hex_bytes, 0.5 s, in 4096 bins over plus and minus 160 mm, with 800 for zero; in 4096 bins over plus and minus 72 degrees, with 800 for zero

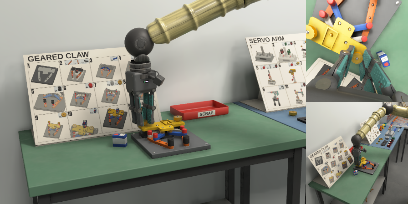R -45 356 1243, 0 100 0, -84 0 -55, 24. Base. Camera 1188, -1 24 97, 100 4 0

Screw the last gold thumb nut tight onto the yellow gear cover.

80080080D8027FAE48FFF800800800
